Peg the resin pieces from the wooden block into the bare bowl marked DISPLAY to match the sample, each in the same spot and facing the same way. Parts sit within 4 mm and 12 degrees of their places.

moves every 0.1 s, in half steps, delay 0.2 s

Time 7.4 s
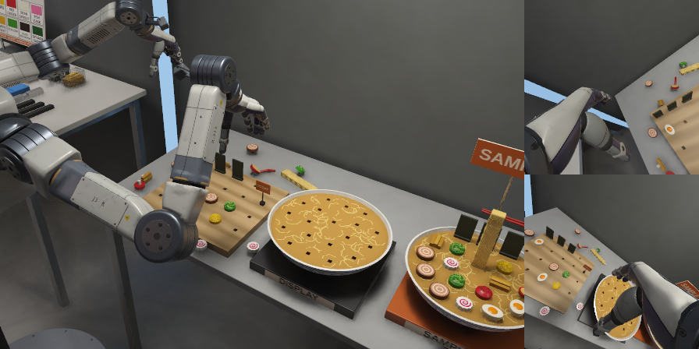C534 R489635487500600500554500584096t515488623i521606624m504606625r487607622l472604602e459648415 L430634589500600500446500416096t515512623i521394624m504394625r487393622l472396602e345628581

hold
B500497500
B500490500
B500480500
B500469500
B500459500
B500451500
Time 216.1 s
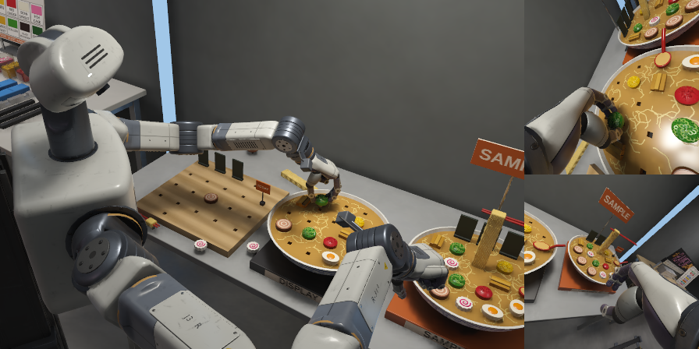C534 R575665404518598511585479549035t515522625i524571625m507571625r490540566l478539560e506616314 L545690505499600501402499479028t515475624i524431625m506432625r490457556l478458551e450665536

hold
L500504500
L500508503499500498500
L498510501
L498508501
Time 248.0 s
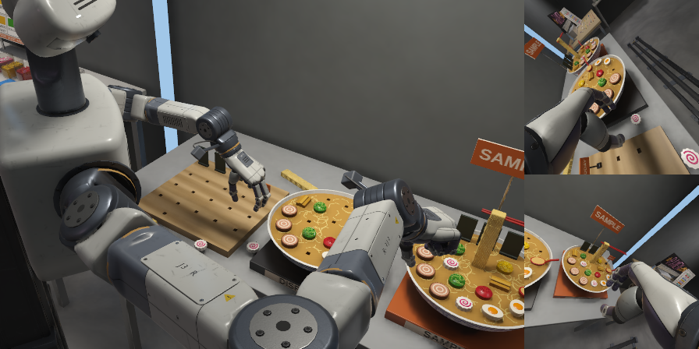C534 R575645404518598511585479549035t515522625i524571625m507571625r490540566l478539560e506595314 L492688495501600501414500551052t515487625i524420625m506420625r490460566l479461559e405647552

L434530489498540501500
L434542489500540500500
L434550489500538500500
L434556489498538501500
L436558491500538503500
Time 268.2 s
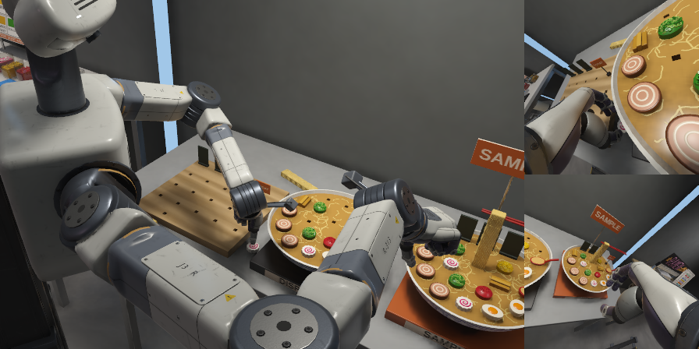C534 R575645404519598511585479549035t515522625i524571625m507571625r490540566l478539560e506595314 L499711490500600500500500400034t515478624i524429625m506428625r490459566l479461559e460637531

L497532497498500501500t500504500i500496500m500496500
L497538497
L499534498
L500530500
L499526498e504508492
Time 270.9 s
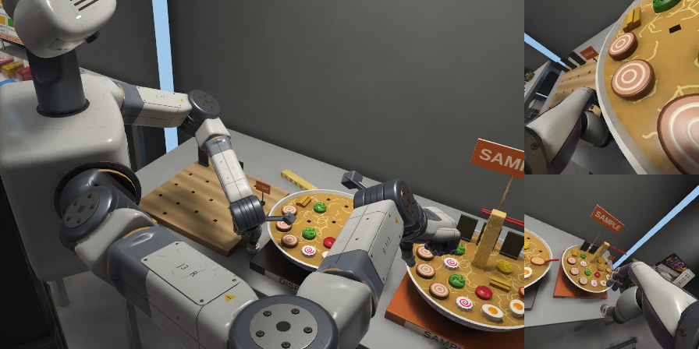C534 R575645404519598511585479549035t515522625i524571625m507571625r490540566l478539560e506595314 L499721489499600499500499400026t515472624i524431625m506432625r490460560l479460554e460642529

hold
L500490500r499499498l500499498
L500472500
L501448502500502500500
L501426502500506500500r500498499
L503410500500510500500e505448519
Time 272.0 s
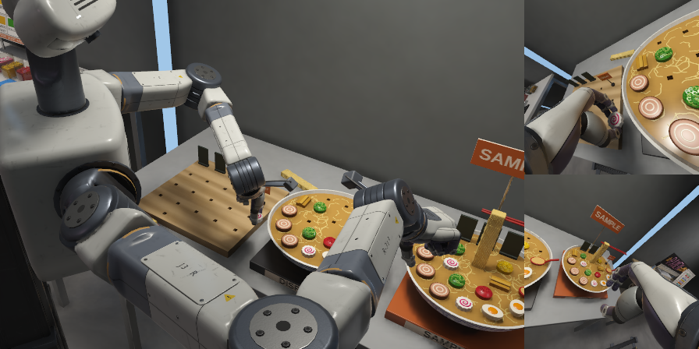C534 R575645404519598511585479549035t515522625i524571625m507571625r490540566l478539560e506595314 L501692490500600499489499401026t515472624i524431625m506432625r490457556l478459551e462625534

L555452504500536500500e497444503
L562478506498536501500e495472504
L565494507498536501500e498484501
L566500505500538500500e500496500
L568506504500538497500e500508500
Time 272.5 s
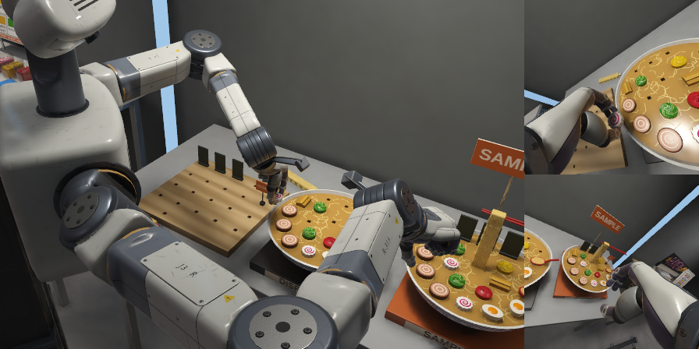C534 R575644404519598511585479549035t515522625i524571625m507571625r490540566l478539560e506595314 L514678490499600500460499408026t515472624i524431625m506432625r490457556l478459551e463604534

L568516504500536497500e502516499
L568530504499536498500
L565544504499534498500
L549550504499526498500
L524552501
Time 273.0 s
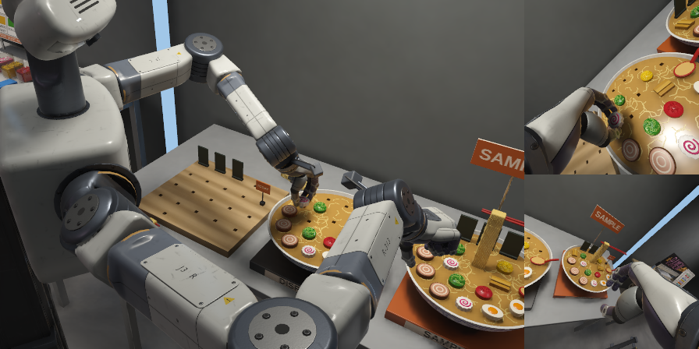C534 R575645404519598511585479549035t515522625i524571625m507571625r490540566l478539560e506596314 L532682491499600500432499427026t515472624i524431625m506432625r490457556l478459551e464605534

L506538501t503479494
L500518500
hold
hold
L500502500
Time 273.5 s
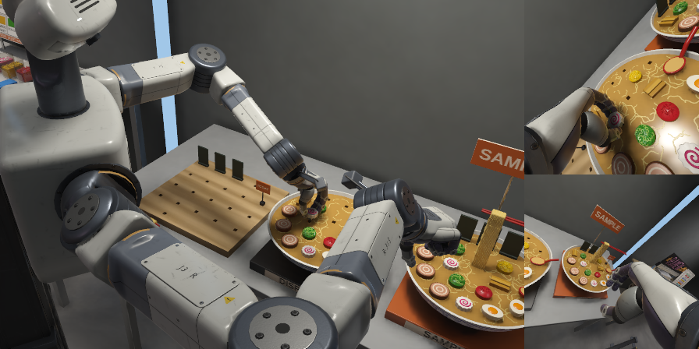C534 R575645404519598511585479549035t515522625i524571625m507571625r490540566l478539560e506596314 L536691492499600500426499433026t515472624i524431625m506433625r490457556l478459551e465612532

L497504500502502499500
L496506498503504497500
L494506499503506497500
L496506501e498498501
L498506501502502499500e500494500
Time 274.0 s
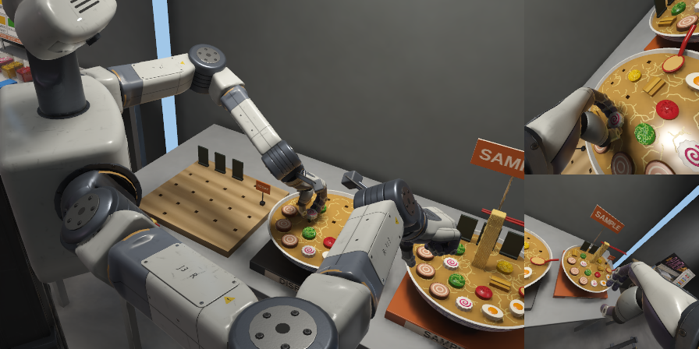C534 R575645404518598511585479549035t515522625i524571625m507571625r490540566l478539560e506596314 L536692492500600501425501434026t515472624i524431625m506433625r490457556l478459551e465612532

L500508500
L499508498
L500506500
L500506500
L500506500
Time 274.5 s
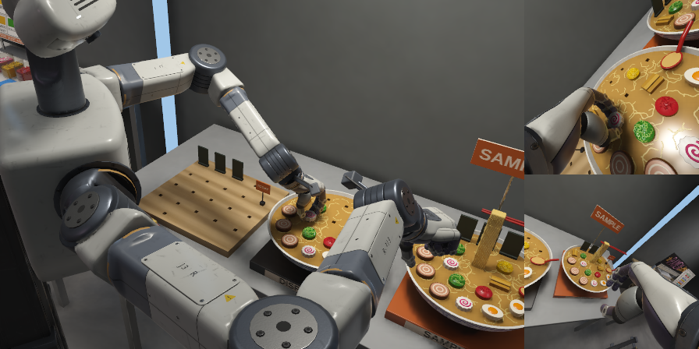C534 R575645404518598511585479549035t515522625i524571625m507571625r490540566l478539560e506595314 L535694492501600502424502435026t516472624i524431625m506433625r490457556l478459551e465612532

L500506500
L500508500
L500510500
L500510500
L500508500
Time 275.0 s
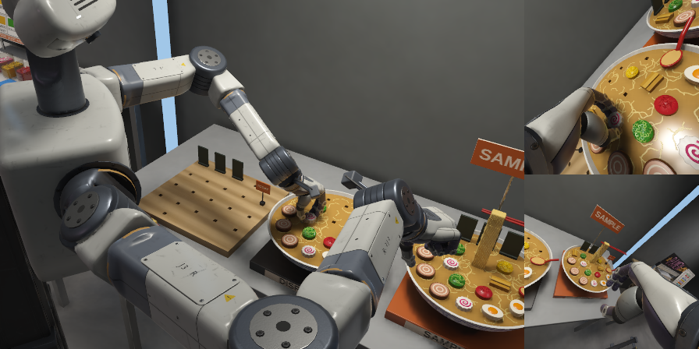C534 R575645404519598511585479549035t515522625i524571625m507571625r490540566l478539560e506595314 L536696492501600502424502435026t516472624i524431625m506433625r490457556l478459551e466613532

L500508500
hold
hold
hold
L501502502t501479493
hold
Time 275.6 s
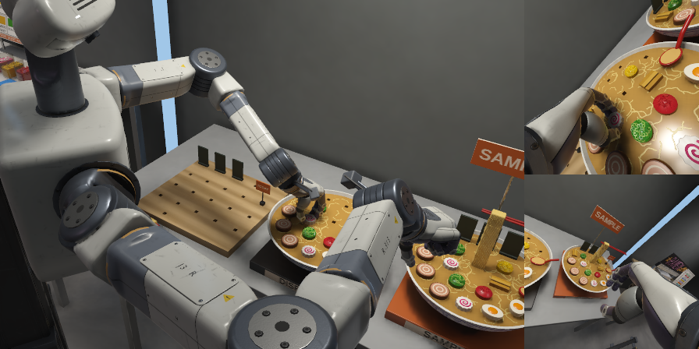C534 R575645404519598511585479549035t515522625i524571625m507571625r490540566l478539560e506595314 L536697492501600502424502435026t515472624i524431625m506433625r490457556l478459551e466614532

hold
hold
L500500500
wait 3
Lt501485496i499509498m500507497
Lt500496499i500503499m500502499
Lt500501500i500499500m500499500
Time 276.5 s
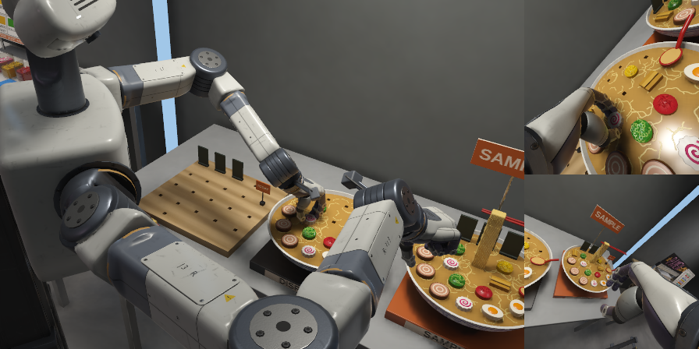C534 R575645404519598511585479549035t515522625i524571625m507571625r490540566l478539560e506595314 L536697492501600502424502435026t515472624i524431625m506433625r490457556l478459551e466614532

Lt500503500i500496500m500497500
Lt500506500i500494500m500495500
Lt500508500i499493500m500493500r500500503l501502503
Lt500508500i499498500m500495500r500501504l500502505
Lt500506500m500498500r500502507l500501504
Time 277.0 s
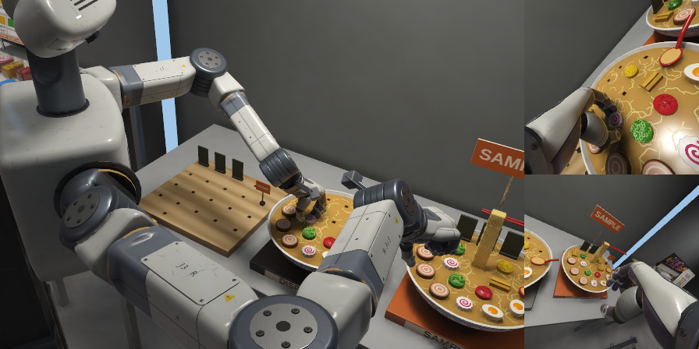C534 R575645404519598511585479549035t515522625i524571625m507571625r490540566l478539560e506595314 L536697492501600502424502435035t515477624i524426625m506428625r490457556l478459551e466614532

Li500502500l500500502
Lr500500503l500500502
L500498500t501501500r500500502
L498488501r500500502
L498476501t500499500l501500502
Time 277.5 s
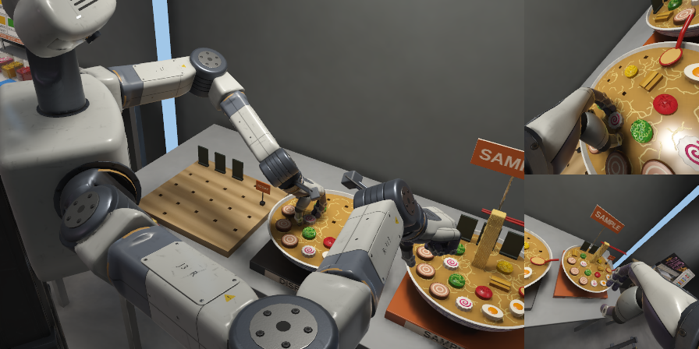C534 R575645404519598511585479549035t515522625i524571625m507571625r490540566l478539560e506595314 L536697492501600502424502435043t515483624i524425625m506425625r490459563l478460556e466614532

L497464500t500498500
L499460498t500497500r500501501
L500460500t500498500l500500501
L500468500
L502482499
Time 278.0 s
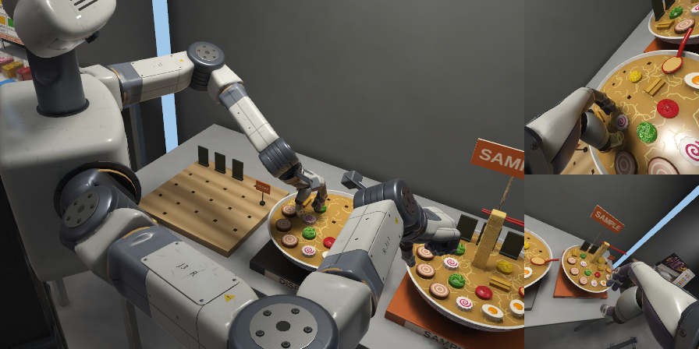C534 R575645404519598511585479549035t515522625i524571625m507571625r490540566l478539560e506595314 L535689492501600502424502435042t515482624i524425625m506425625r490460565l479461558e465611533

hold
hold
L497500503i500501500m500501500e498492501
L485502517499500498500t500489500i500512500m500512500e487490513
L469502535499498498500
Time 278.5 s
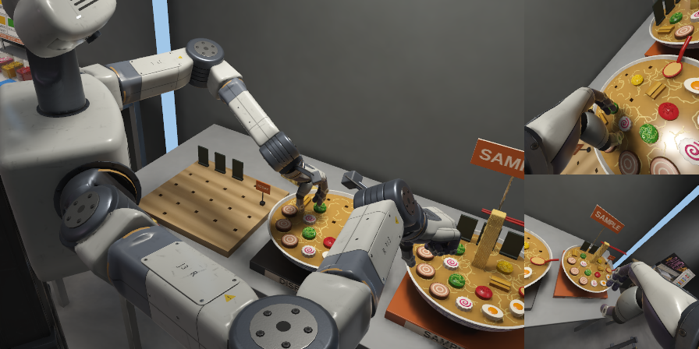C534 R575645404518598511585479549035t515522625i524571625m507571625r490540566l478539560e506595314 L535686492501600502424502435041t515481624i524425625m506425625r490460566l478461559e464609534

L451502558497496497500t500489500i500512500m500512500
L438500576497496497500t500497500
L432502584496496498500t500497500e415496564
Re500496500 L432502584495494497500t500497500e410492560
L430502582496494495500t500498499i500502499m500502499e405492554
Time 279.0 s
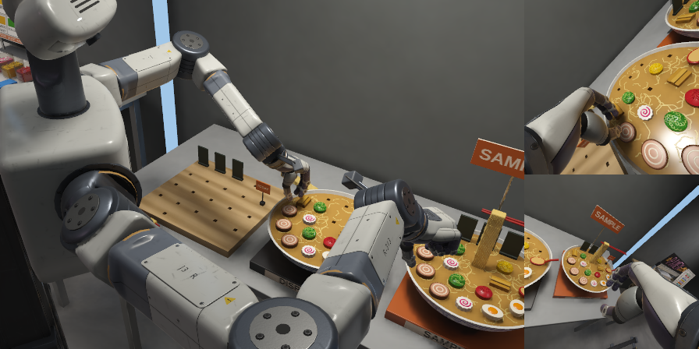C534 R575645404519598511585479549035t515522625i524571625m507571625r490540566l478539560e506596314 L526686503503600500425503434017t515470624i524439626m506438625r490460566l478461559e454607544

Re501494502 L430500582496494495500t500493498i499504499m500504499r500500498l501500499
L429504584496494498500t499499500i500499500m500499500r500500501l500500501
L429502587495492497500i500498501m500499501r500500501e384504535
L430498585495492494500r500500501l500500501e387496525
L429500584495492494500
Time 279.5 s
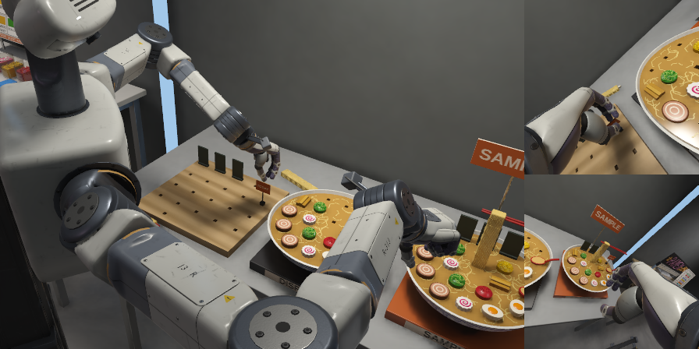C534 R575645404518598511585479549035t515522625i524571625m507571625r490540566l478539560e506595314 L506687527507600496429502429010t515466623i523441625m506441625r490460566l479461559e427607557

L430500582496492495500
L429502584495490497500
L430502585493492495500
L432504584495492494500
L430510582496492495500
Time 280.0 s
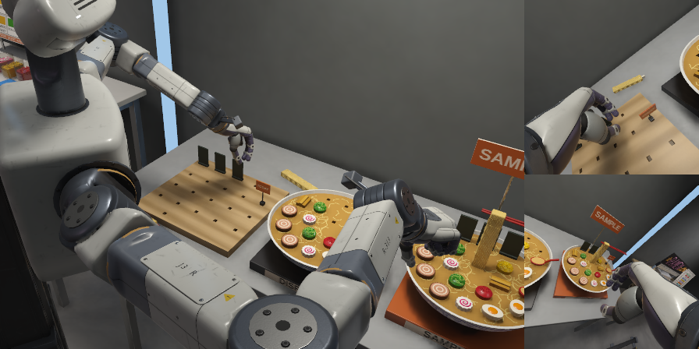C534 R575645404518598511585479549035t515522625i524571625m507571625r490540566l478539560e506595314 L488687549512599492435502424013t515467624i524439626m506440626r490460566l479461560e397608562

L429514584496492495500
L430520585496492495500
L432524584496492495500
L433526583496494495500
L432528581496494495500
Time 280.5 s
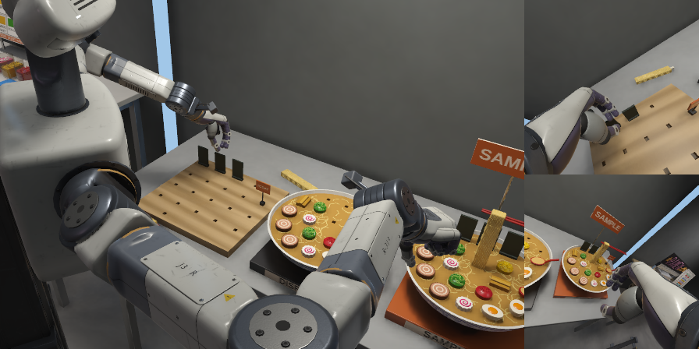C534 R575645404519598511585479549035t515522625i524571625m507571625r490540566l478539560e506595314 L470690571517598489441502419013t515467624i524439626m506440626r490460566l479461560e372611556

L435528579496494495500e465506479
L440530572497494497500e476508486
L461534547499496498500e496502498
L481538524
L495528507
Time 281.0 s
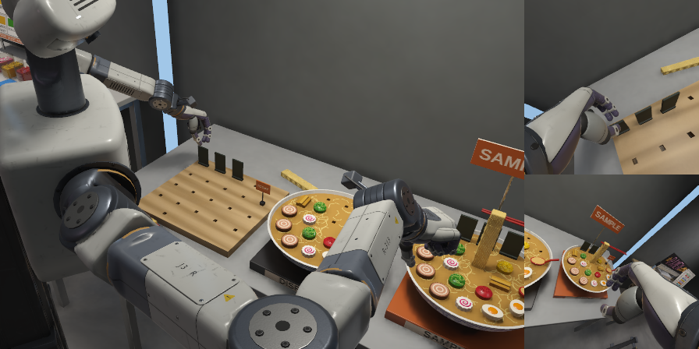C534 R575645404519598511585479549035t515522625i524571625m507571625r490540566l478539560e506595314 L454698591522597487445501417013t515467624i524439626m506440626r490460566l479461560e361612552

hold
L502500499500500500500
hold
hold
L503516500500498500500
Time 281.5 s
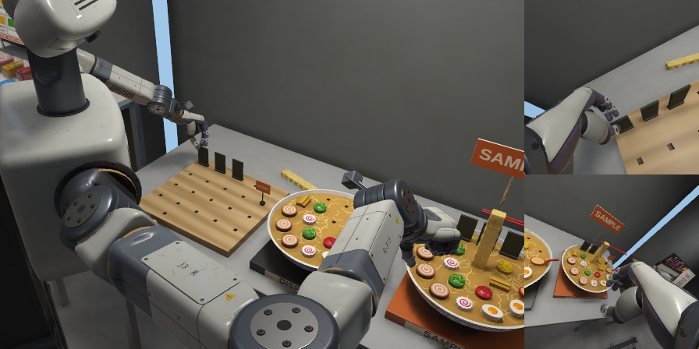C534 R575645404518598511585479549035t515522625i524571625m507571625r490540566l478539560e506595314 L453702592522597487445501416013t515467624i524439626m506440626r490460566l479461560e363612553

L506530498
L505536496
L505534496
L503532497500498500500
L503528497
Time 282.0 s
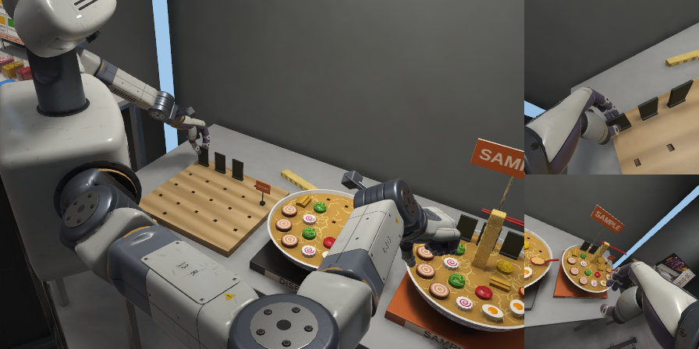C534 R575645404518598511585479549035t515522625i524571625m507571625r490540566l478539560e506595314 L454708592522597487446501416013t515467624i524439626m506440626r490460566l479461560e367612554

L505524496
L503522497
L502512499
hold
hold
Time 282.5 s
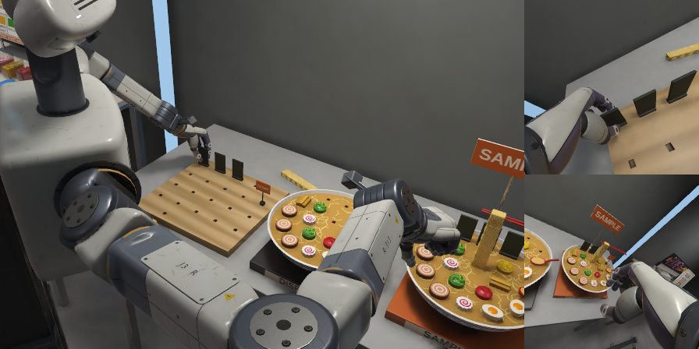C534 R575645404519598511585479549035t515522625i524571625m507571625r490540566l478539560e506595314 L454715591522597487446501416013t515467624i524439626m506440626r490460566l479461560e373613557

L500500500
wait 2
Lt500495500i500506499m500506499
hold
Lt500495500i500506500m500506500
Lt500495500i500504500m500505500
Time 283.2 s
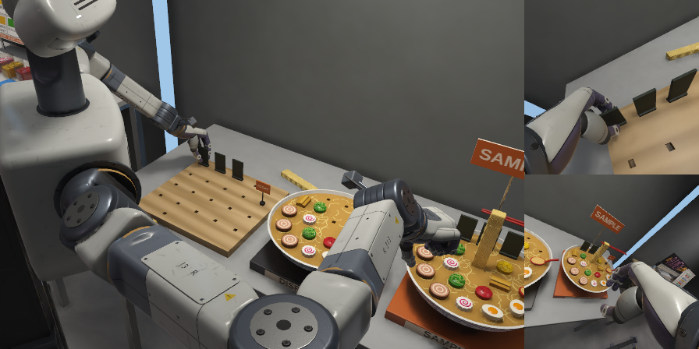C534 R575645404519598511585479549035t515522625i524571625m507571625r490540566l478539560e506595314 L455715591522597487446501416011t515467624i524440626m506441626r490460566l479461560e373613557

Lt500501500i500505500m499500500
Lt501495498i499502499m500502498
Lt502486495i498505498m499506497r500500498l500500498
Lt503477491i498507496m499510495r500500497l501500497
Lt503477491i498510496m499510495
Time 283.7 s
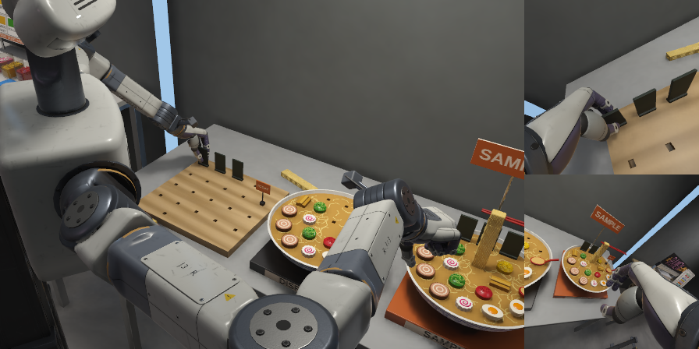C534 R575645404519598511585479549035t515522625i524571625m507571625r490540566l478539560e506595314 L455715591522597487446501416003t515464625i524447626m506446625r490460566l479461560e373613557

Li498511495m499511494r500500497l501499497
Lr500500497
Lt502479491l500500498
Lr500500497l500500498
hold
